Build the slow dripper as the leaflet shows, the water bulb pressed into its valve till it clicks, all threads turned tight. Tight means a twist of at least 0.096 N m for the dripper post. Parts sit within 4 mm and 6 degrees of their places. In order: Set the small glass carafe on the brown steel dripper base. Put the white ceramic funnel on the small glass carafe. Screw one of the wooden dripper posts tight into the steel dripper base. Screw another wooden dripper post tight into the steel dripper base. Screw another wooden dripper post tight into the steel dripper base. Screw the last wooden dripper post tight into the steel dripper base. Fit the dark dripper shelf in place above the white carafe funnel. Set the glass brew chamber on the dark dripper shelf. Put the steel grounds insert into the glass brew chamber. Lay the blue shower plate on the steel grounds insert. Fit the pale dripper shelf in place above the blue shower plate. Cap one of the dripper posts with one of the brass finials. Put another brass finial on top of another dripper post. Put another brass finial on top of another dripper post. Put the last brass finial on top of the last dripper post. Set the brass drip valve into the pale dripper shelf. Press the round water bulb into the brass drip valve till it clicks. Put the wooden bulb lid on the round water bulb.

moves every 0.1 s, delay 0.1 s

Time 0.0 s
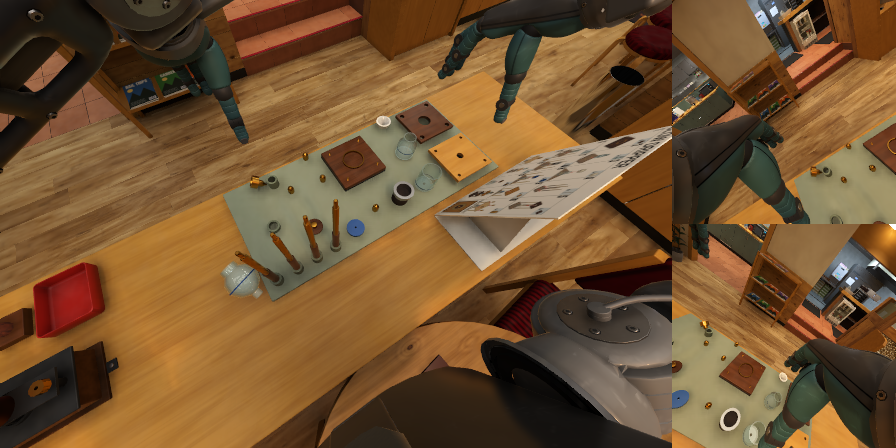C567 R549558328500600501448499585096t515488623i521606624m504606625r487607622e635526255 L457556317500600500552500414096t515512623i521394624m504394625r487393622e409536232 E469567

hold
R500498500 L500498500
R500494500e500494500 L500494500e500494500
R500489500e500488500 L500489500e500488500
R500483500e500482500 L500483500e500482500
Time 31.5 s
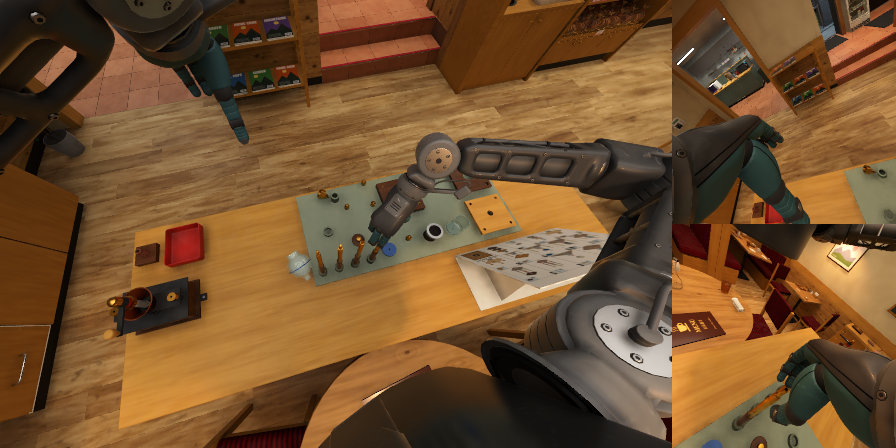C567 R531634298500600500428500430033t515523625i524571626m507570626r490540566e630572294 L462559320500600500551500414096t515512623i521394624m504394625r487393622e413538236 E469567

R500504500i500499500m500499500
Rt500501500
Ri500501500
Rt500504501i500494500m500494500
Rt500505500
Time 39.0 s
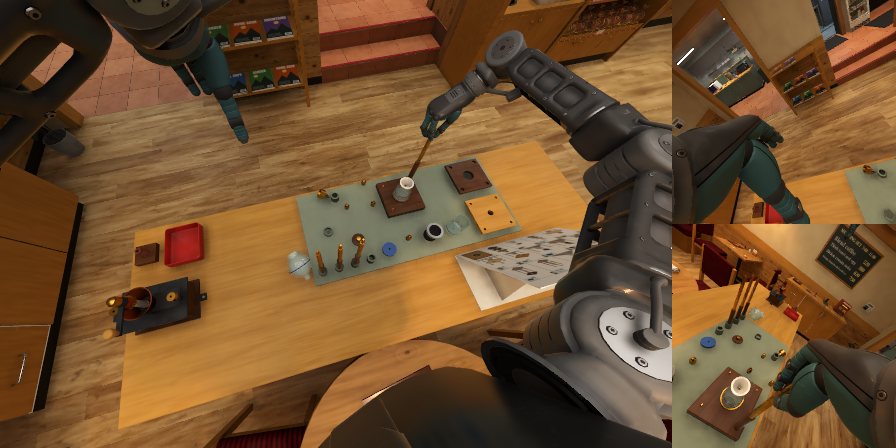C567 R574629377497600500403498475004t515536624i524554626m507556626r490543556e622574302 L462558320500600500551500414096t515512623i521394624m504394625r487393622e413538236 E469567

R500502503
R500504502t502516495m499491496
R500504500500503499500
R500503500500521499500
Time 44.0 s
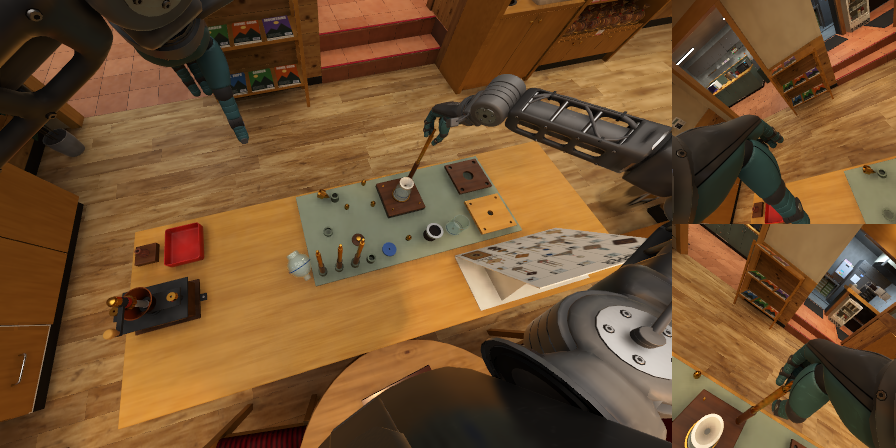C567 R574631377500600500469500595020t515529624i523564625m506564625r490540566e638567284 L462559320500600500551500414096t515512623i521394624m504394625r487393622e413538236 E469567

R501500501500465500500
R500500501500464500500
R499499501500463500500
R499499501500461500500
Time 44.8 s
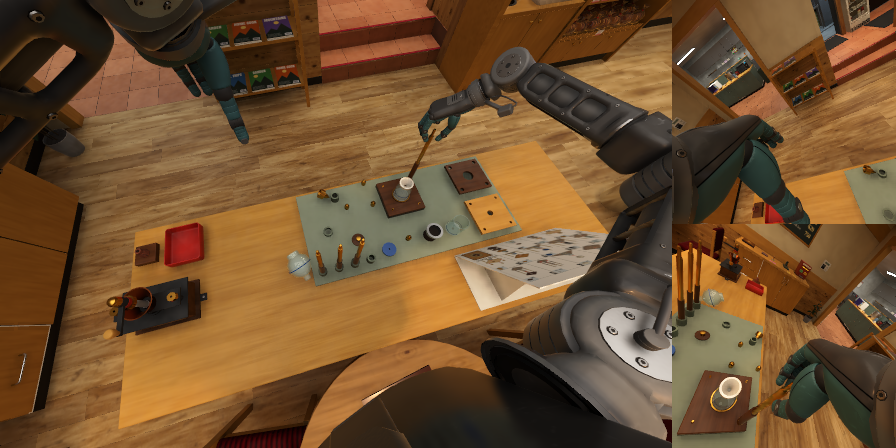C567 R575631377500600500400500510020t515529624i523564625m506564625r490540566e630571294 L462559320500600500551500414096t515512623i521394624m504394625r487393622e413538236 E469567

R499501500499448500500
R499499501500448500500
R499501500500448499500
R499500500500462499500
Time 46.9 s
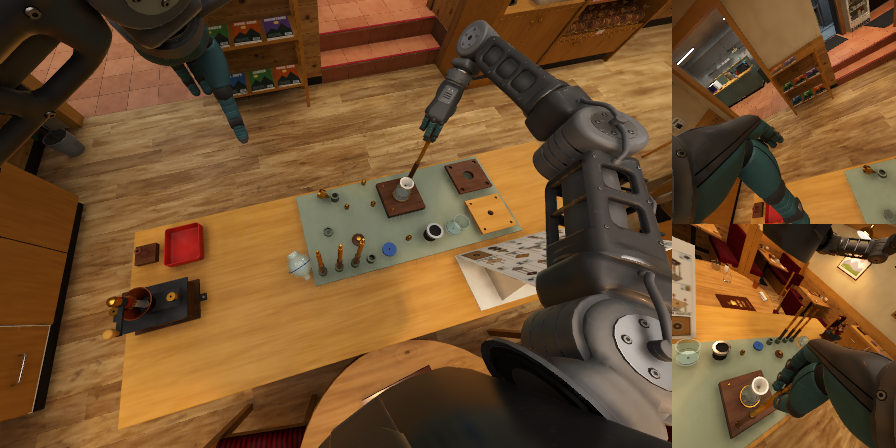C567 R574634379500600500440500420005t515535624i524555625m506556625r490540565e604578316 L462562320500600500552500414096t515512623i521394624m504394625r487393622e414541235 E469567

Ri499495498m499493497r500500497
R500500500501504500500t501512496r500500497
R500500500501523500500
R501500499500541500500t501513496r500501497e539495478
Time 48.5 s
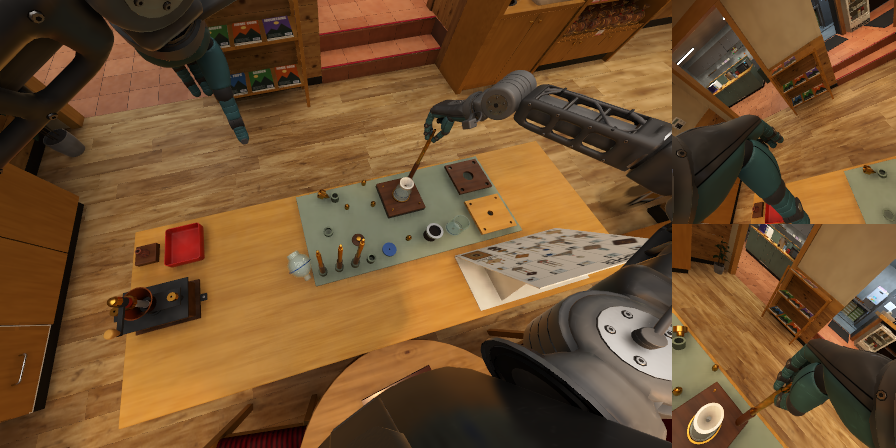C567 R574631377499600500454500589003t515538624i524555626m506556626r490543556e638567284 L462559320500600500551500414096t515512623i521394624m504394625r487393622e413538236 E469567

R500500499500540499500
R500500499500543499500t503513495
R500500499500547500500
R500500499500550500500
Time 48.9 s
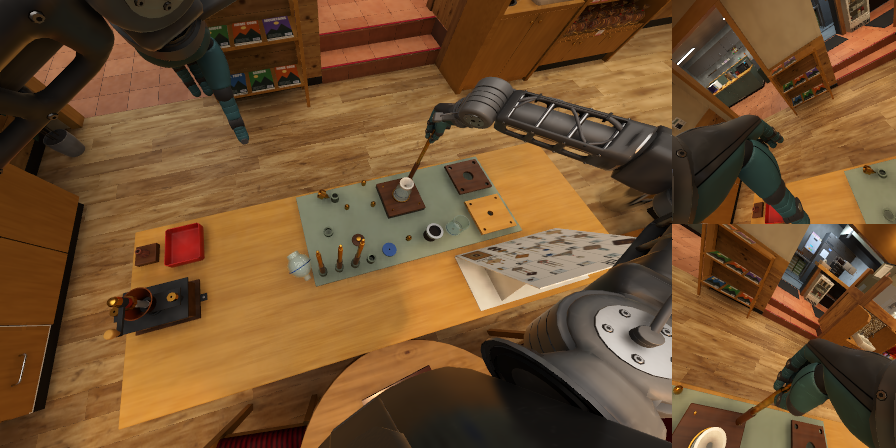C567 R574631376498600500511500599003t515538624i524556626m506557626r490543556e636568286 L462559320500600500551500414096t515512623i521394624m504394625r487393622e413538236 E469567

R500500500500552499500e474511532
R500500500500552499500
R500500499500552499500
R500500499499553499500e464509530
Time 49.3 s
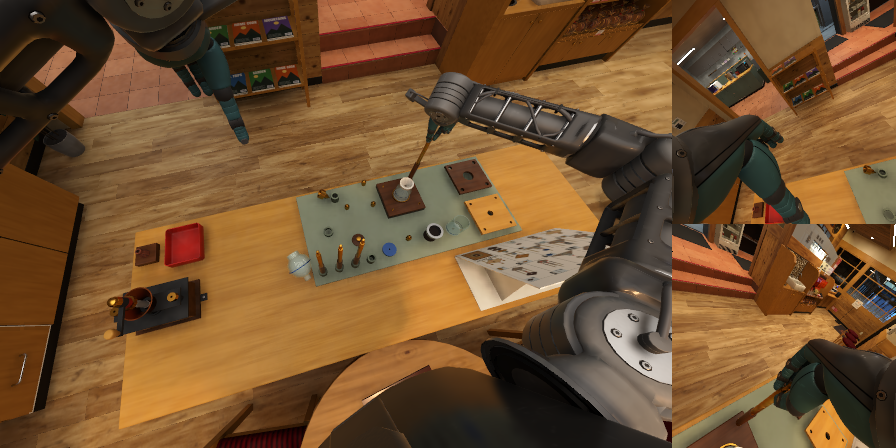C567 R574631377497600501575501566003t516537624i524556626m506556625r490543556e626572298 L462559320500600500551500414096t515512623i521394624m504394625r487393622e413538236 E469567

R500499499499553499500
R500499499499552499500
R499499499499537499500
R499500499499516499500
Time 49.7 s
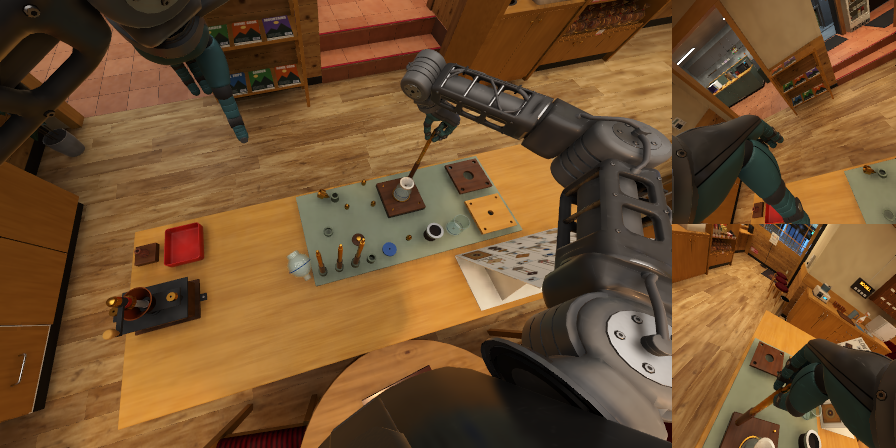C567 R573634378498600501600502498003t516537624i524555626m506555625r490543556e612579312 L462561320500600500552500414096t515512623i521394624m504394625r487393622e414541235 E469567

hold
hold
R500500500500500500500
hold
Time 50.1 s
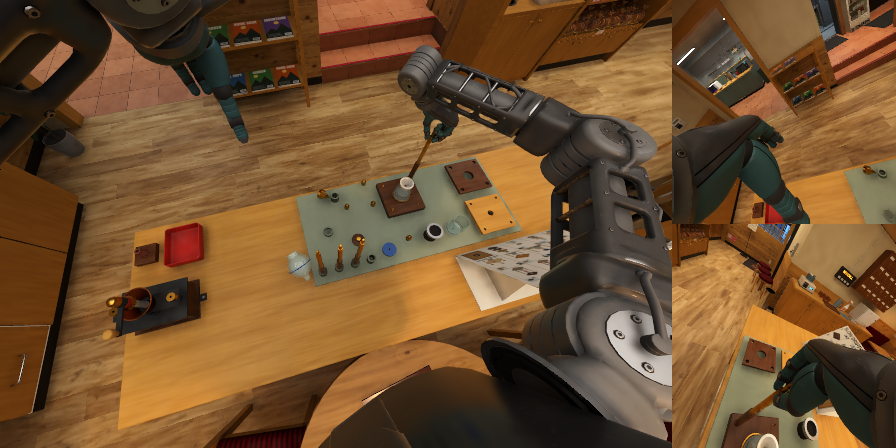C567 R573634378498600501600502491003t516537624i524555626m506555625r490543556e609580313 L462561320500600500552500414096t515512623i521394624m504394625r487393622e414541235 E469567

R500500499
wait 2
Rt500507498i499495498m500496498
R500499498500498500500t499500500i500499500m500499500
Rt500498500i500502500m500502500
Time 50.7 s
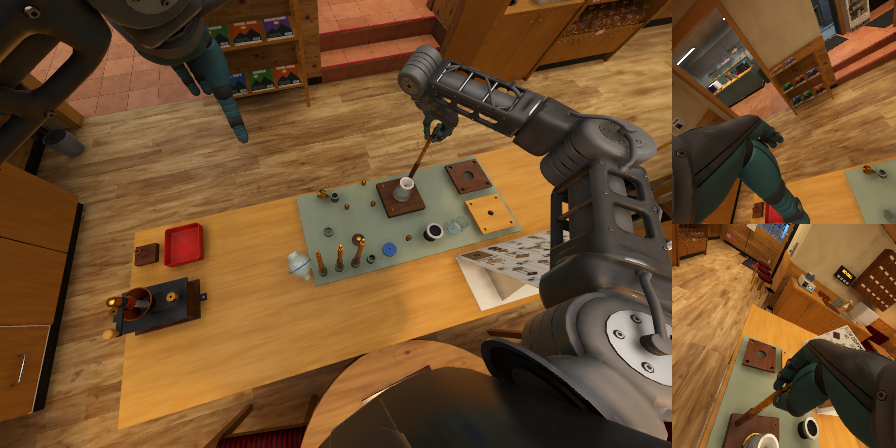C567 R573634379498600501600502490004t516536624i524556626m506555625r490543556e608580313 L462561320500600500552500414096t515512623i521394624m504394625r487393622e414541235 E469567

R500500499499496500500t500496500i500504500m500505500
R500500500499479500500t500493500i499508499m500509500r500499502e513494493
R500500500500460500500i499508499r500499505
R501500499500450500500t499497500r500499505
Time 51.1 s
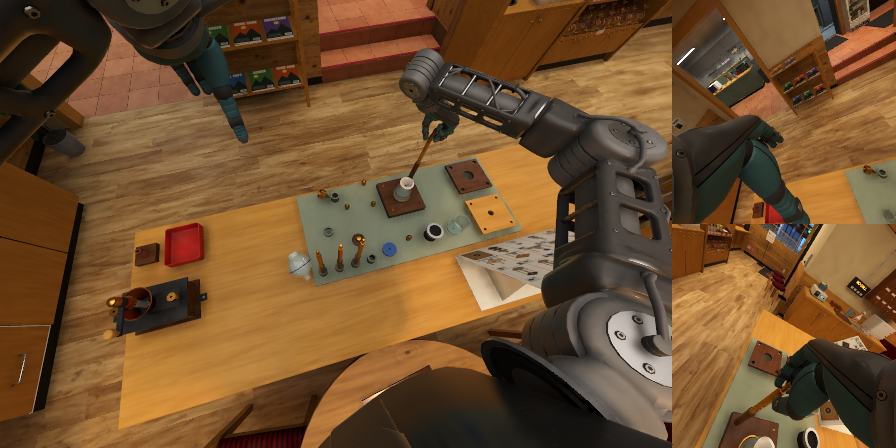C567 R573634378498600500599502511017t516530625i524562625m506562625r490542557e611579312 L462561320500600500552500414096t515512623i521394624m504394625r487393622e414541235 E469567

R501500499500448500500i500501500r500499506
R501500500500448500500r500499505
R501500500500449501500r500499504
R501500500500449501500
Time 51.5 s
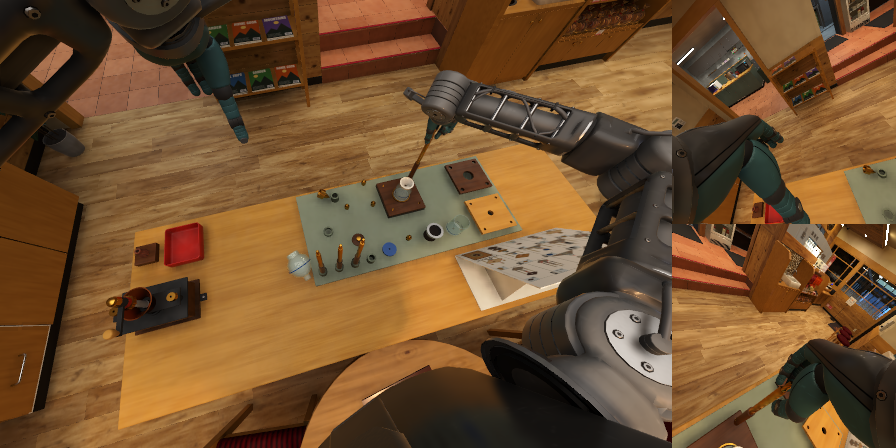C567 R574634378499600500564501577021t515529625i524565625m506564625r490541564e625576302 L462562320500600500552500414096t515512623i521394624m504394625r487393622e414541235 E469567

R501500500500449501500
R501500500500451501500r500500501
R501499501500454501500
R501499502500458501500
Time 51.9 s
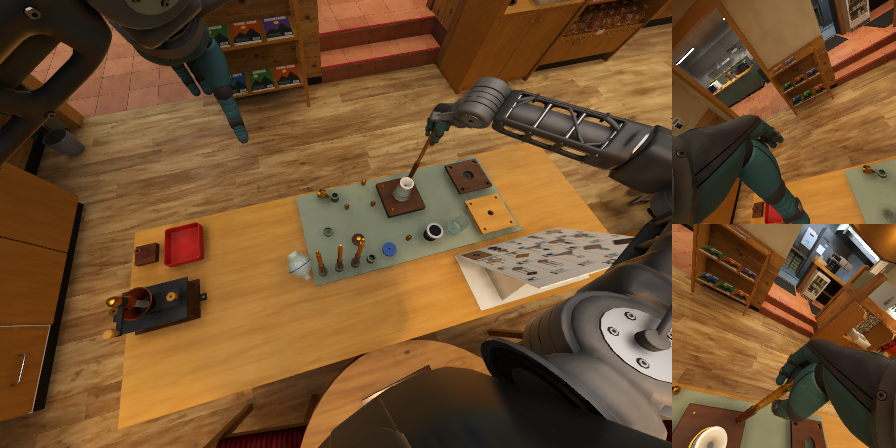C567 R574634378500600499497501600021t515529625i524565625m506564625r490540566e636571289 L462562320500600500552500414096t515512623i521394624m504394625r487393622e414541235 E469567

R501499502500462501500
R501500501500464501500
R501500501500464501500
R500500501500464500500
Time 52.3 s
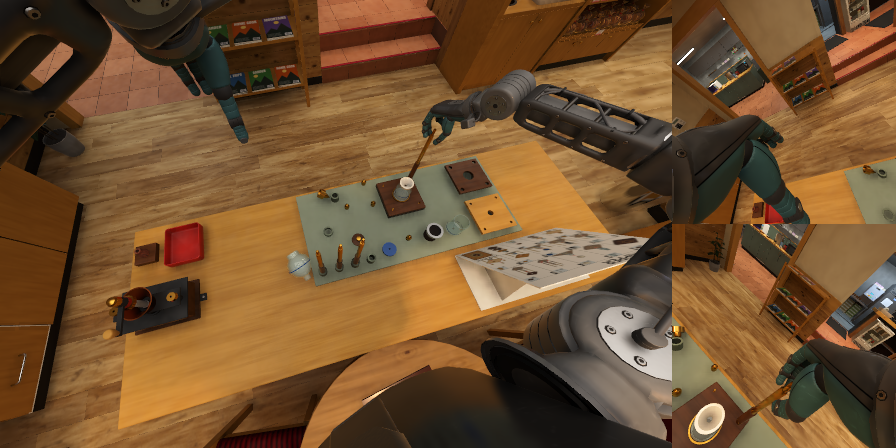C567 R574634378499600500445500583021t515529625i524565625m506564625r490540566e639570286 L462562320500600500552500414096t515512623i521394624m504394625r487393622e414541235 E469567

R500500501500464500500
R499500500500460500500
R500500501500457500500
R499500501500453501500e477508529
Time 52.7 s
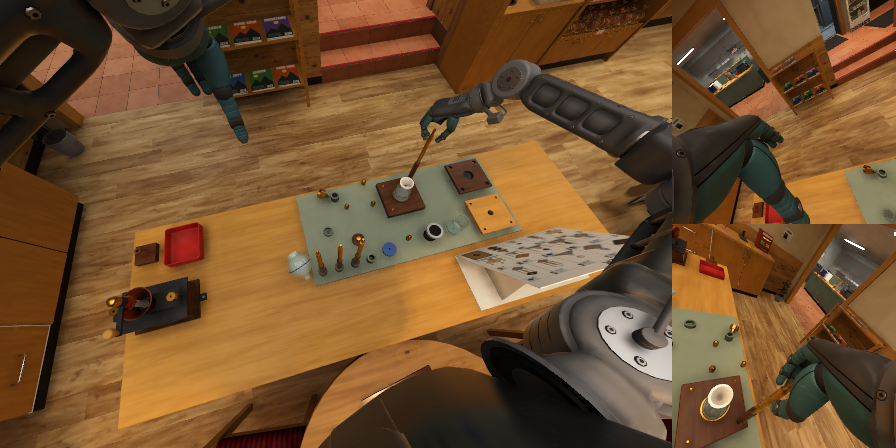C567 R574634379500600500409500542021t515529625i524565625m506564625r490540566e636572291 L462562320500600500552500414096t515512623i521394624m504394625r487393622e414541236 E469567

R499500501500450500500
R499499501500449500500
R499500500500448500500e458508535
R499500500500448500500
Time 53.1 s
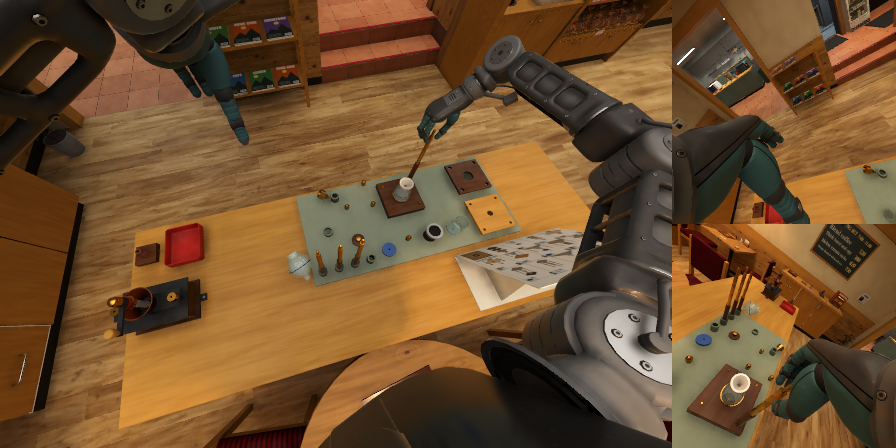C567 R574631377499600501404500473021t515529625i524565625m506564625r490540566e623573301 L462559320500600500551500414096t515512623i521394624m504394625r487393622e412538236 E469567

R499500500500448499500
R499501500500461498500
R500500500500482499500
hold
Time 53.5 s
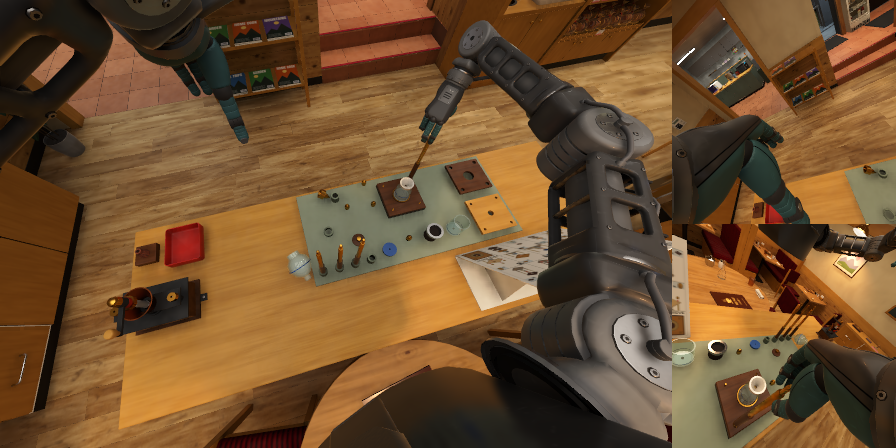C567 R574631377499600501438500421021t515529625i524565625m506564625r490540566e605575313 L461558320500600500551500414096t515512623i521394624m504394625r487393622e413538236 E469567

hold
R500501500500500499500
hold
hold
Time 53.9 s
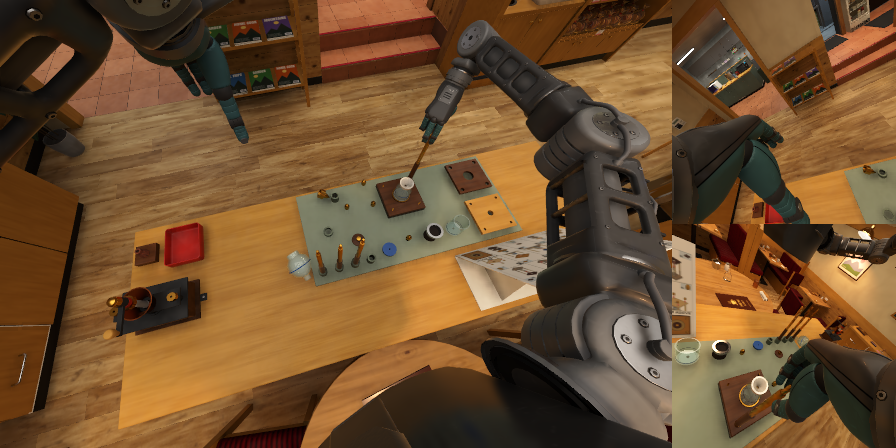C567 R574631377500600501439501421021t515529625i524565625m506564625r490540566e604575314 L462558320500600500551500414096t515512623i521394624m504394625r487393622e413538236 E469567

hold
Rt500505500i500496500m500495500
hold
Rt500505500i500496500m500495500
Rt500505500i500496500m500494500
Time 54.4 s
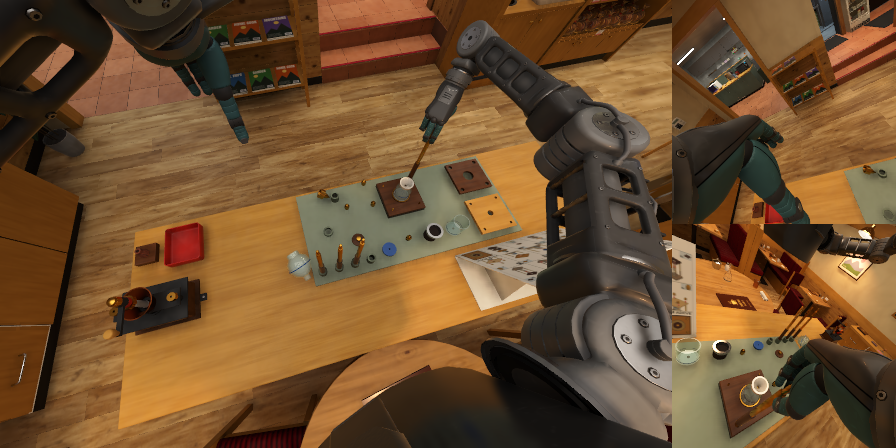C567 R574631377500600501439501421013t515533625i524561625m506560625r490540566e604575314 L462558320500600500551500414096t515512623i521394624m504394625r487393622e413538236 E469567

Rt500505500i500496500m500495500
Rt500500499i500495500m500494500
Rt500499499i500495500m500499499
Ri500495500m500500499
